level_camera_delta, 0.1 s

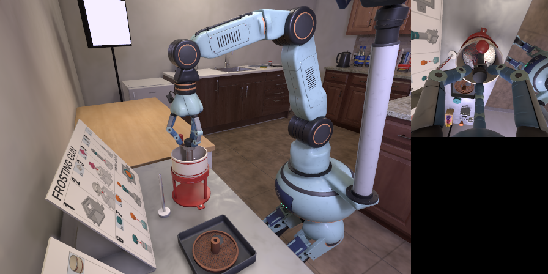R -58 288 608, 0 100 1, 98 0 17, 36, tips 0 -26 146, 22 13 146, -23 13 146. Base. Camera 498, -1 42 91, 100 2 0

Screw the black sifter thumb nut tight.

R500500500500500500495t500504500i497498500m504498500 B500500500
